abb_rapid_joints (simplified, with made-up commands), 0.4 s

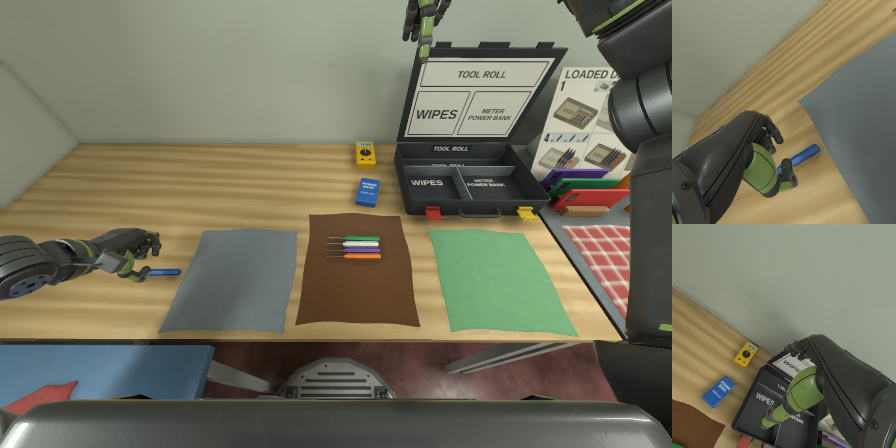R joints 109 23 -69 67 -111 96 -140, 598 -137 371, 0 0 -100, 100 0 0, 96, tips 15 -12 123, 21 106 124, 4 106 125, -13 107 122, -28 104 102. L joints 74 105 -93 131 55 -41 43, 348 406 35, 2 -1 -100, -100 -1 -2, 14, tips 17 -26 106, 17 -67 108, 7 -43 74, -10 -41 66, -21 -39 60. Torso joints 342. Base. Head 0 52. Camera 96 2 504, 61 0 -79, 0 -100 0
T_ROB_R: MoveAbsJ [109.1,23.1,-68.5,67.3,-110.7,96.3,-140.1], v10, fine, tool0;
T_ROB_R: g_MoveTo 96.0;
T_ROB_R: Set_thumb [15.0,-12.0,123.1];
T_ROB_R: Set_index [21.1,105.6,124.2];
T_ROB_R: Set_middle [4.0,106.3,125.3];
T_ROB_R: Set_ring [-12.5,106.7,121.6];
T_ROB_R: Set_little [-28.1,104.4,102.2];
T_ROB_L: MoveAbsJ [73.6,104.7,-92.9,130.7,55.0,-41.0,43.0], v10, fine, tool0;
T_ROB_L: g_MoveTo 13.9;
T_ROB_L: Set_thumb [17.2,-26.3,106.2];
T_ROB_L: Set_index [17.2,-67.2,108.0];
T_ROB_L: Set_middle [6.6,-43.3,74.3];
T_ROB_L: Set_ring [-9.6,-40.5,65.8];
T_ROB_L: Set_little [-21.5,-39.0,59.8];
Set_torso [342.3];
Set_base [0.0,0.0,0.0];
Set_head [0.1,52.1];

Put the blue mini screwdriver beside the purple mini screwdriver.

T_ROB_R: MoveAbsJ [109.1,23.1,-68.5,67.3,-110.7,96.4,-140.0], v10, fine, tool0;
T_ROB_L: MoveAbsJ [72.1,105.0,-95.7,129.4,51.4,-37.2,44.3], v60, fine, tool0;
T_ROB_L: Set_thumb [17.1,-26.7,106.2];
T_ROB_L: Set_index [16.8,-67.2,107.9];
T_ROB_L: Set_middle [6.6,-43.3,74.4];
T_ROB_L: Set_ring [-9.7,-40.3,65.2];
T_ROB_L: Set_little [-21.0,-39.0,59.0];
Set_base [-0.1,0.0,0.0];
